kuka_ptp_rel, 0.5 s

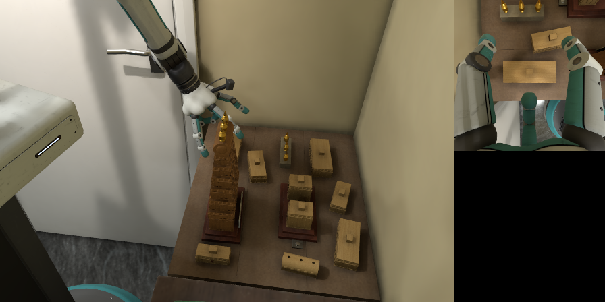R joints -81 57 94 119 -30 84, 261 573 85, 46 13 -88, -53 -76 -38, 119, tips 0 -92 146, 85 -27 146, 53 72 146, 12 -17 93, -86 -28 146. Torso joints 781. Base. Camera 623 -163 753, -31 67 -67, 91 42 0

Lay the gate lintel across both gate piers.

PTP_REL {A1 2.78, A2 4.93, A3 -5.08, A4 -0.81, A5 0.84, A6 -1.40}
GRIP(119.2)
